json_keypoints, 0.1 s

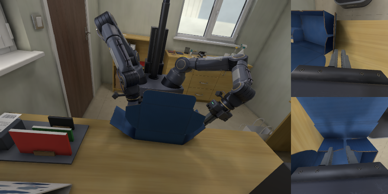R 512 -123 78, 10 22 -97, -100 4 -9, 35. L 540 218 119, -2 -46 -89, 6 88 -47, 9. Base. Camera 1058 -146 560, -85 8 -53, 2 99 12
{"right": {"points": [500.3, -149.9, 194.3, 539.5, -124.4, 80.4, 484.3, -122.3, 75.4]}, "left": {"points": [543.3, 273.5, 225.5, 541.2, 230.5, 112.6, 539.6, 205.1, 126.0]}, "base": [0.0, 0.0, 0.000]}

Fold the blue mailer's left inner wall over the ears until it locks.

{"right": {"points": [499.6, -149.8, 189.7, 538.0, -124.6, 75.3, 482.2, -122.6, 70.8]}, "left": {"points": [538.0, 242.4, 243.3, 540.6, 210.6, 126.0, 537.8, 176.0, 141.5]}}
